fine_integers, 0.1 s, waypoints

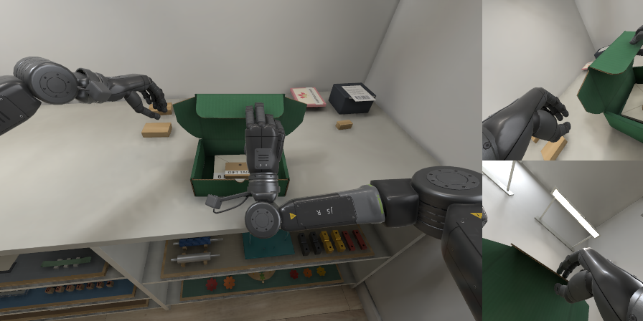R 568 -27 1002, 100 2 1, -1 0 100, 17, tips 15 33 125, 23 65 125, 6 65 125, -10 40 62, -22 39 56. L 637 214 975, 25 -30 -92, -81 45 -37, 9, tips 15 -35 124, 21 -59 126, 4 -59 125, -12 -60 122, -28 -62 109. Base. Head 0 36. Camera 158 1 1274, 71 0 -71, 0 -100 0
56838,-2728,100154,11971,12147,12259,1670,1473,3300,12465,2344,6456,12534,573,6483,12550,-970,3962,6228,-2189,3936,5615,63738,21444,97454,-14905,26156,-6030,880,1491,-3491,12433,2094,-5891,12560,406,-5850,12480,-1222,-5980,12178,-2754,-6153,10937,0,0,0,-12,6299

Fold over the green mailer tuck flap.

57019,-2806,99946,12010,12155,12223,1271,1490,3217,12445,2267,6039,12442,568,5960,12370,-931,3892,6405,-2174,3936,5684,63770,21444,97427,-15009,26167,-5904,886,1503,-3474,12438,2087,-5792,12497,408,-5869,12489,-1225,-5985,12182,-2742,-6138,10934,83,19,-2,7,6291
